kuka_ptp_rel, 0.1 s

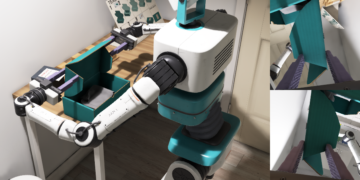R joints 49 45 -59 76 -24 64 -108, 513 -82 223, 2 100 0, -98 2 -18, 55. L joints 37 35 -22 64 -49 90 -97, 517 163 222, -2 -100 0, 99 -2 17, 56. Torso joints 371. Base. Camera -460 1179 1106, 45 -69 -57, -84 -54 0

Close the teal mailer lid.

R: PTP_REL {A1 -0.83, A2 0.38, A3 0.44, A4 0.88, A5 -0.22, A6 -0.37, A7 -1.66}
R: GRIP(54.0)
L: PTP_REL {A1 -0.95, A2 0.12, A3 0.49, A4 0.80, A5 -0.01, A6 -0.13, A7 -1.74}
